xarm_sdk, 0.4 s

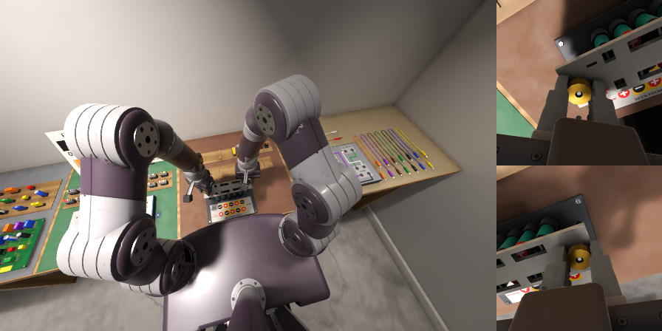R 322 -82 96, -1 0 -100, -14 -99 1, 25. L 319 102 95, -1 0 -100, -60 -80 0, 25. Base. Camera 7 -14 754, 51 -11 -85, -22 -98 0
right.set_servo_cartesian([321.9, -82.3, 95.6, 179.7, 0.5, -8.3])
right.set_gripper_position(223)
left.set_servo_cartesian([318.8, 102.3, 94.6, 179.9, 0.6, -36.7])
left.set_gripper_position(223)
base.move(0.0, 0.0, 0.0)

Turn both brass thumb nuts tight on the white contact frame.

right.set_servo_cartesian([322.6, -81.7, 95.0, 179.5, 0.1, -59.3])
right.set_gripper_position(187)
left.set_servo_cartesian([320.4, 101.1, 94.9, 180.0, 0.2, -87.6])
left.set_gripper_position(187)
